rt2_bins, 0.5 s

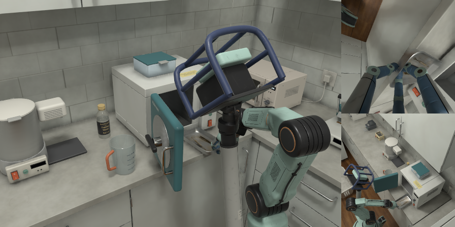R 290 -45 24, 50 1 -87, 87 4 50, 0, tips 0 -8 146, 5 5 146, -5 5 146. Camera -496 749 794, 73 -50 -47, -56 -83 1

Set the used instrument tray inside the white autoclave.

0 126 142 166 128 121 128 204 128 128 128 128 128 128 128 128 128
